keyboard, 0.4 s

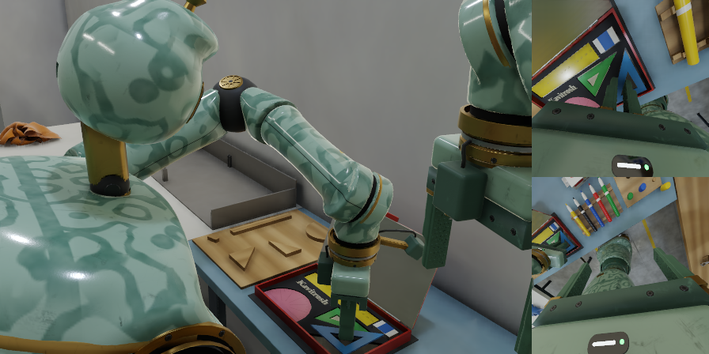R 175 236 336, 0 100 0, 27 0 -96, 110. L 119 463 571, 0 100 2, -21 2 -98, 11. Base. Camera 1369, 0 37 93, 100 0 0

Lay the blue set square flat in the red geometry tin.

L> f12 s1 j1 x3
